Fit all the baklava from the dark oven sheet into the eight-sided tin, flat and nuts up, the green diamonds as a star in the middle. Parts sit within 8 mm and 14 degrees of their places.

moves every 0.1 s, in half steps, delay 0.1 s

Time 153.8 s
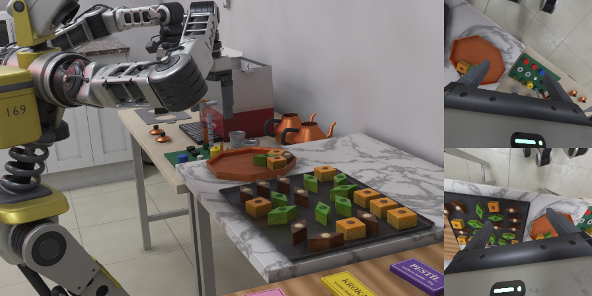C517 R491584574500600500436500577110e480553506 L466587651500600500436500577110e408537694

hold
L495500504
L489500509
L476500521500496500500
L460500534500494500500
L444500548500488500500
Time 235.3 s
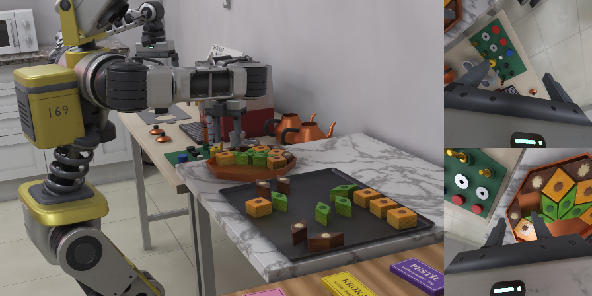C517 R501624654500600500590500456052e515567584 L448587696500600500409500541110e381551716

R561476421501484502500
R567488415498480501500
R568496412498478501500
R566500413500478500500
R566502413500478500500
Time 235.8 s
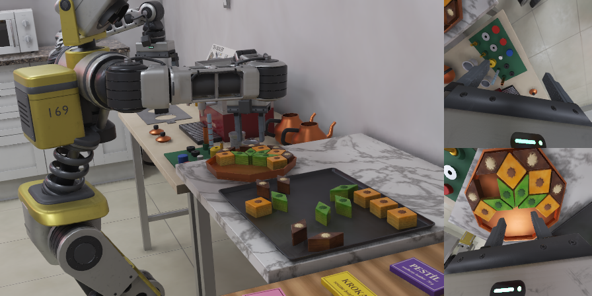C517 R518620632500600501596500472052e524565560 L448587696500600500409500541110e381551716

R566500413498478501500
R566500413498478501500
R566500413500478500500e499488416
R566500413500478500500
R568500412499478498500
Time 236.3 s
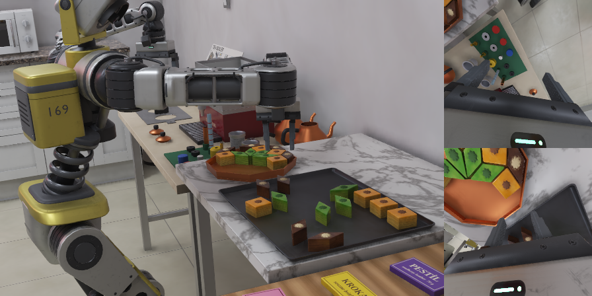C517 R534620611499600500600501490052e525564542 L449587696500600500409500541110e381550716

R568502412499478498500
R569500414500478500500
R567500415498478501500
R566500413498476501500
R566500413500476500500
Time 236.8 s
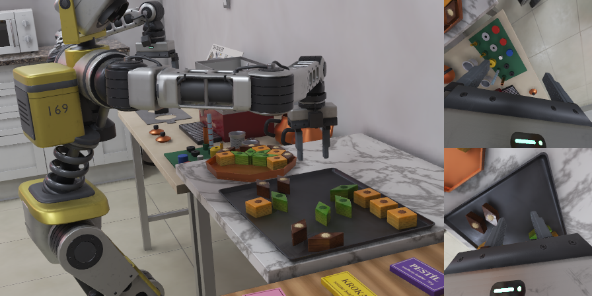C517 R554620586499600500599501513052e521563522 L448587696500600500409500541110e381550716

R566502413499478498500
R567504415499478498500
R566508417500478500500
R557516427500480500500
R545520441499484498500
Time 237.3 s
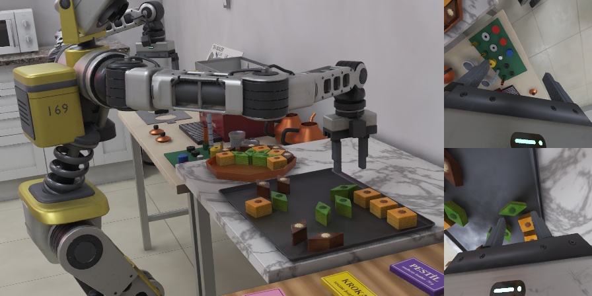C517 R569622565499600500595501530052e518563515 L448587696500600500409500541110e381550716

R529516460499488498500
R518510475
R509506490500498500500
R503502497
hold
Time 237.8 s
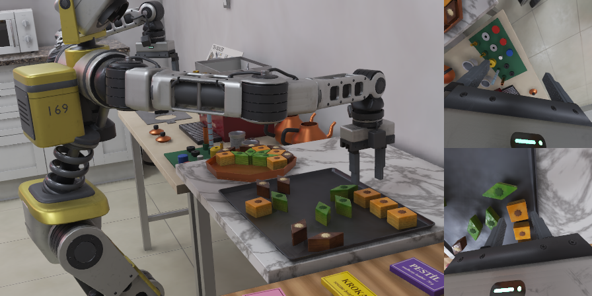C517 R575625557500600500593500537052e518564514 L448587696500600500409500541110e381550716

hold
R498512501
R498524501
R500534500
R503534501
R500528500
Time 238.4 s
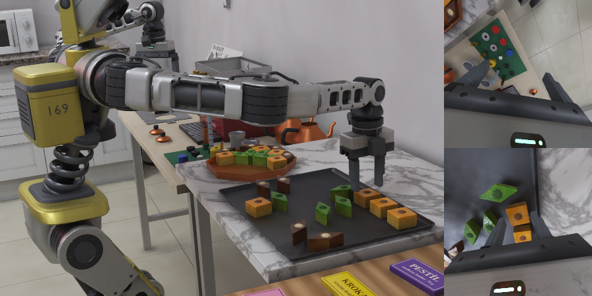C517 R575631558500600500593500537052e518567515 L448587696500600500409500541110e381550716

R500518500
R500510500
hold
R500500500
hold
R500498500500500500482
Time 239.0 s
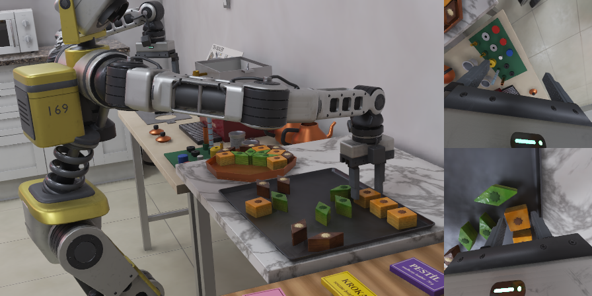C517 R575634558500600500593500537052e518568515 L448587696500600500409500541110e381550716

hold
R500500500
hold
hold
hold
R500492500
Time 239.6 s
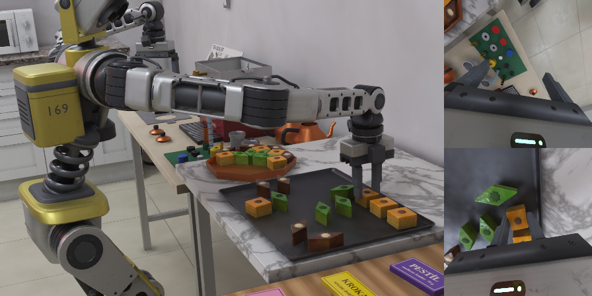C517 R575633558500600500593500537036e518567515 L448587696500600500409500541110e381550716

R500480500
R499460503
R494450507e500476496
R484450524
R469460545500504500500
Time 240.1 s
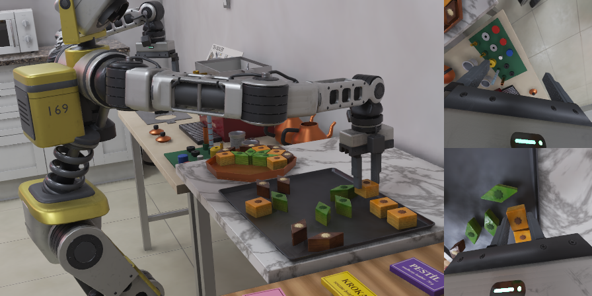C517 R575626558500600500593500537036e518565514 L448587696500600500409500541110e381550716

R454472568500510500500
R445482583500516500500
R441492589500520500500
R439498589500522500500
R439500589501524502500
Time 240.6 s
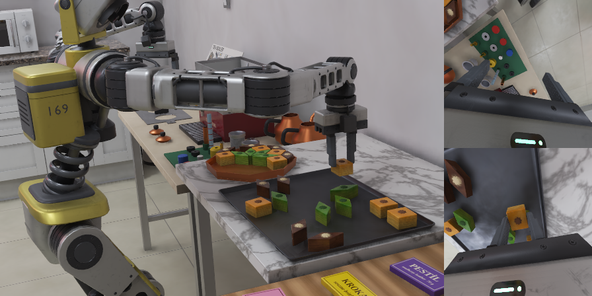C517 R563619576501600500596500527036e519563518 L448587696500600500409500541110e381550716

R439500589501524502500
R439500589500524500500
R439500589500524500500e514496557
R439500589500524500500
R439498589500522500500
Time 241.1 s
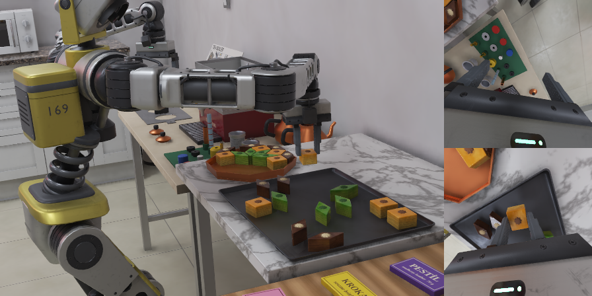C517 R545619602500600500600500504036e524563535 L449587696500600500409500541110e381550716

R438500587501522502500
R438500587501524502500
R439500589500524500500
R441500589500524500500
R441500589502524499500
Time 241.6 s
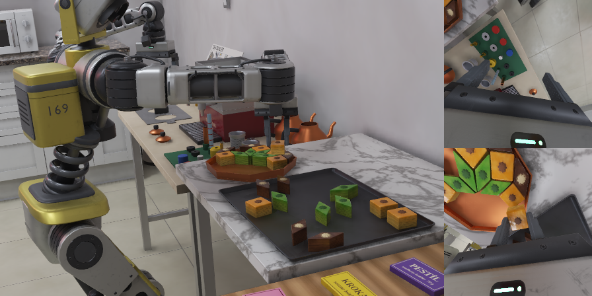C517 R530619623500600499599500485036e525564552 L448587696500600500409500541110e381550716

R439502589502522499500
R439504589500522500500
R441508584500522500500
R449512572500520500500
R459514560502516499500
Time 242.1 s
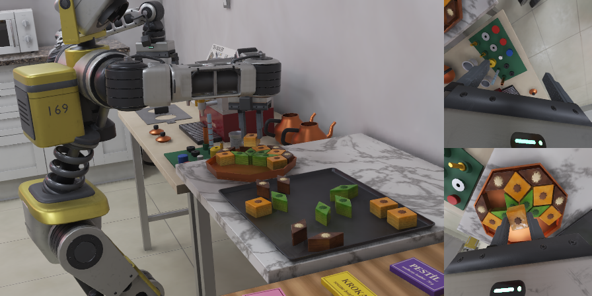C517 R514620647500600499593500464036e519565575 L448587696500600500409500541110e381550716

R472512542502512499500
R482508525
R494504511500502500500
hold
R500500500
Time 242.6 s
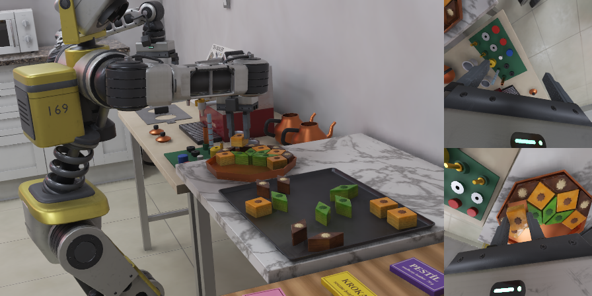C517 R507623657500600499590500456036e514566585 L448587696500600500409500541110e381550716

hold
hold
R500508500
R499516498
R499522498
R500524500
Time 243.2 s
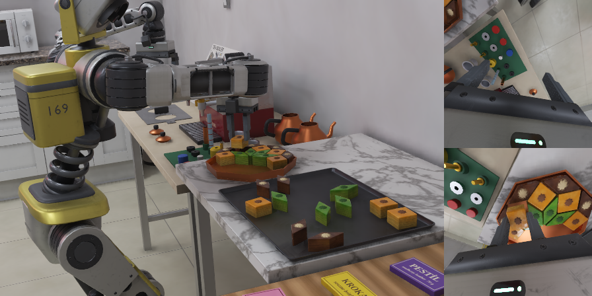C517 R507625657500600499590500456036e514567585 L448587696500600500409500541110e381550716

R500524500
R500522500
R500516500
R500508500
R500504500
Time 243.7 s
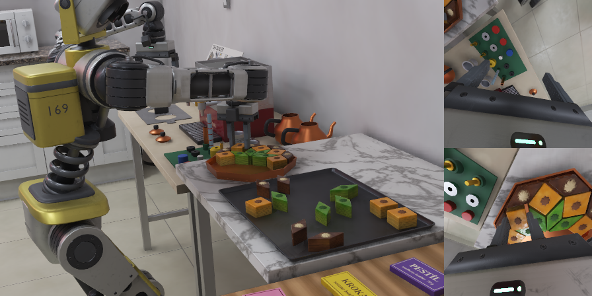C517 R507630657500600500590500456036e514570585 L448587696500600500409500541110e381550716

hold
hold
hold
R500498500500500500513
hold
hold
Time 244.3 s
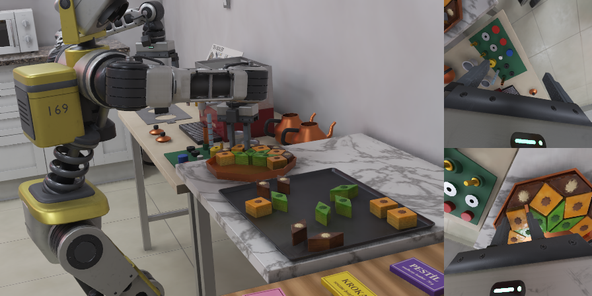C517 R507631657500600500590500456036e514570585 L448587696500600500409500541110e381550716

hold
hold
hold
R500490500500500500490
R502478495
R507464480500498500500
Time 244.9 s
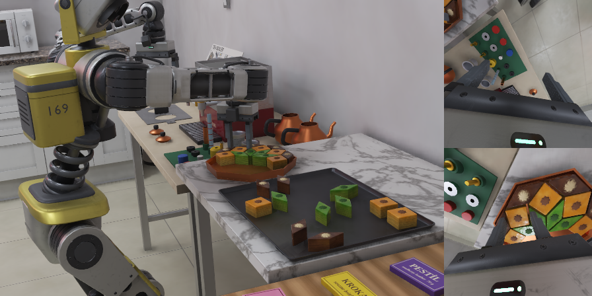C517 R507629657500600500590500456049e514570585 L448587696500600500409500541110e381550716

R515458457500496500500
R524462430500490500500
R531472410501486502500
R534486398501486502500
R536494393500486500500
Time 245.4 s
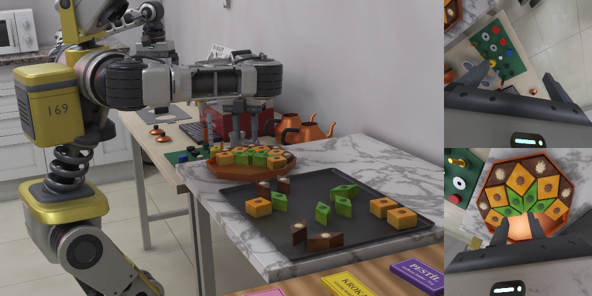C517 R512621640500600501593500463039e521565571 L448587696500600500409500541110e381550716

R535498393498484501500
R535500395498484501500
R535502395498484501500
R537502394498484501500e493490393
R535506395498486501500
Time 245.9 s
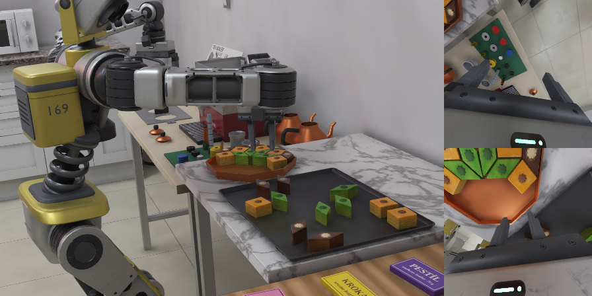C517 R522620612500600500597500477039e525565542 L448587696500600500409500541110e381550716

R534510398500486500500
R529516411500486500500
R525518427500488500500
R517516450498492501500
R510512470
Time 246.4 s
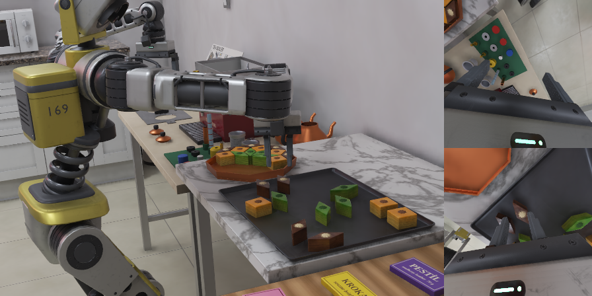C517 R530624588500600500599501489039e519564516 L448587696500600500409500541110e381550716

R506506487
hold
hold
hold
R500512500
R500524500
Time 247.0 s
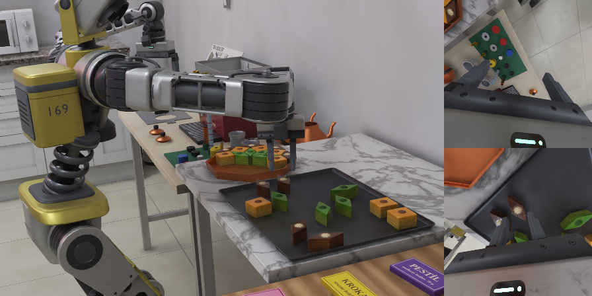C517 R531626586500600500599500489039e518565515 L448587696500600500409500541110e381550716

R498534501
R501534502
R500528500
R500520500
hold
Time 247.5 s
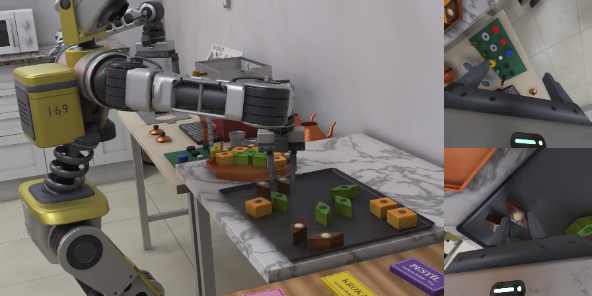C517 R531633586499600500599501489039e518567516 L449587696500600500409500541110e381550716

hold
hold
R500500500499498498485
hold
R500500500500500500500
hold
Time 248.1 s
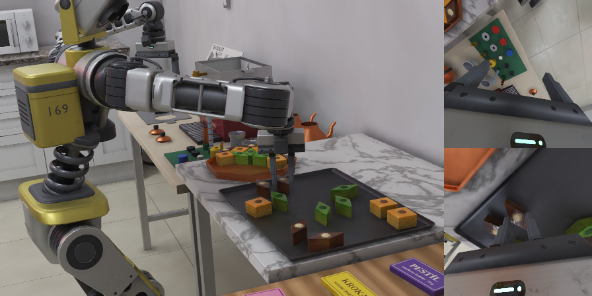C517 R531634586500600500600500490029e518568516 L448587696500600500409500541110e381550716

R500500500
hold
hold
R500490500
R498476501
R497458503
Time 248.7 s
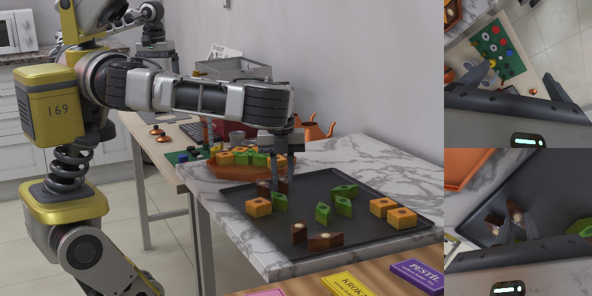C517 R531633586500600500599500490026e518568516 L449587696500600500409500541110e381550716

R493448509
R478452526500502500500e510480520
R459462549500504500500e518484538
R442474569500508500500e524492564
R432486582500512500500e525498578
